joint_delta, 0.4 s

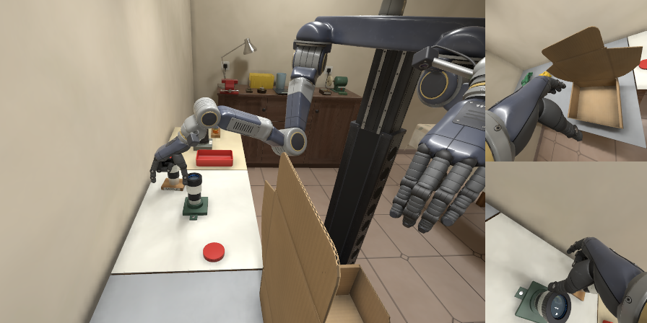R joints -27 41 40 78 -38 -75 19, 608 -243 921, 0 0 -100, 83 -56 0, 53, tips 25 2 125, 15 97 125, 7 44 74, -10 40 66, -22 39 60. L joints 68 75 -52 109 66 -98 26, 465 323 1144, 0 0 -100, -100 0 0, 96, tips 15 12 123, 21 -106 124, 4 -106 125, -13 -107 122, -28 -104 102. Torso joints 628. Base. Camera 846 392 1342, -56 -68 -47, -79 61 5

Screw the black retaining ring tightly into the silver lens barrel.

R500458514566533483461505t484494498i500500500m500500500l500500500 L503499502502502499499500 B500500500
